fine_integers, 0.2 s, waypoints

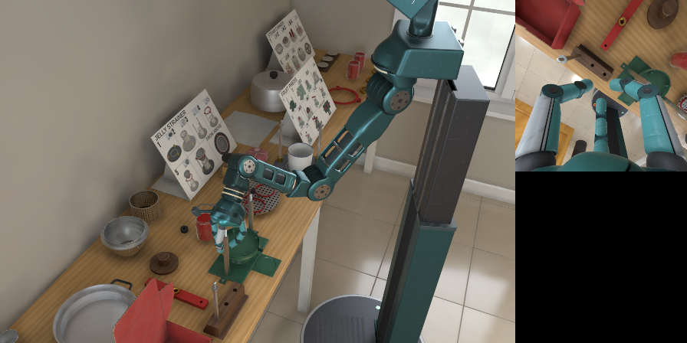R 523 273 1075, 14 8 -99, -21 -97 -11, 31, tips 0 -23 152, 20 12 152, -20 12 152. Base. Camera 328 1305 2144, 7 -79 -61, -100 -10 0
52266,27260,107457,-30225,3367,-1947,3054,0,-2345,15236,2050,1183,15190,-2043,1180,15248,0,0,0

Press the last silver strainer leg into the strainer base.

53043,32623,107407,-30819,2223,-957,3052,0,-2353,15244,2075,1225,15180,-2024,1176,15278,15,1,3
